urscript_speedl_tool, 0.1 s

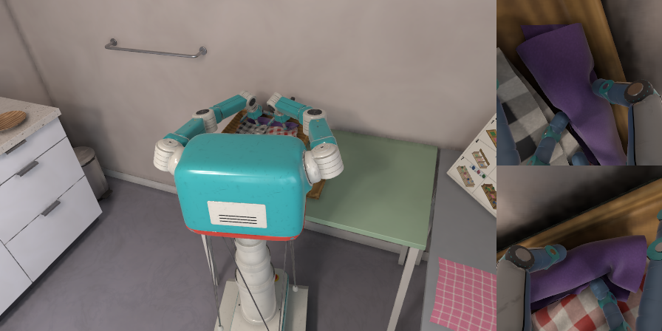R 100 1055 1646, 22 85 48, -1 50 -87, 38, tips 0 -26 123, 92 0 112, 0 25 123, -93 0 112. L -35 1058 1703, 23 85 48, 1 -49 87, 37, tips 0 26 123, 96 0 109, 0 -25 123, -93 0 112. Base. Camera 1095, -6 62 78, 100 9 0

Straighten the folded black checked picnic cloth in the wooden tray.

speedl(in_tool([0.000, 0.001, -0.010, 0.00, 0.00, 0.00]), a=5) # right
rq_move(170) # right
set_thumb([0.000, 0.000, 0.000]) # right
set_index([0.000, 0.000, 0.000]) # right
set_middle([0.000, 0.000, 0.000]) # right
set_ring([0.000, 0.000, 0.000]) # right
speedl(in_tool([-0.007, 0.004, -0.007, 0.00, 0.00, 0.00]), a=5) # left
rq_move(170) # left
set_thumb([0.000, 0.000, 0.000]) # left
set_index([0.000, 0.000, 0.000]) # left
set_middle([0.000, 0.000, 0.000]) # left
set_ring([0.000, 0.000, 0.000]) # left
set_base([0.000, 0.000, 0.00])
